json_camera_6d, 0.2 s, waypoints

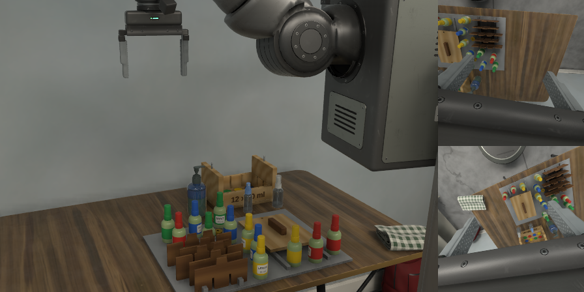R 285 -240 1021, 0 96 29, -97 7 -23, 110. L -134 -157 991, 0 96 29, -97 7 -23, 110. Base. Camera 1441, 0 -96 -29
{"right": {"position": [0.285, -0.240, 1.021], "rotation": [0.242, 0.285, -0.928, -0.970, 0.067, -0.232], "gripper": 0.110}, "left": {"position": [-0.134, -0.157, 0.991], "rotation": [0.243, 0.285, -0.927, -0.970, 0.068, -0.233], "gripper": 0.110}, "base": [0.000, 0.000, 0.000]}

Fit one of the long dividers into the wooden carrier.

{"right": {"position": [0.284, -0.240, 1.020], "rotation": [0.242, 0.285, -0.928, -0.970, 0.068, -0.232], "gripper": 0.110}, "left": {"position": [-0.134, -0.157, 0.990], "rotation": [0.243, 0.286, -0.927, -0.970, 0.069, -0.233], "gripper": 0.110}, "base": [0.033, 0.002, 0.114]}
